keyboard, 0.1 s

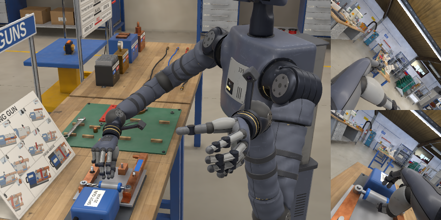R -188 779 1226, -1 85 -52, -20 -51 -84, 43, tips 15 18 124, 24 76 126, 6 76 125, -10 41 65, -22 40 59. L 53 371 691, -92 -4 -40, -40 11 91, 96, tips 15 12 123, 21 -106 124, 4 -106 125, -13 -107 122, -28 -104 102. Base. Camera 872, 0 41 91, 100 1 0

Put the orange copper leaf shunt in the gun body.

R> r4 w1 little 1 -1 1
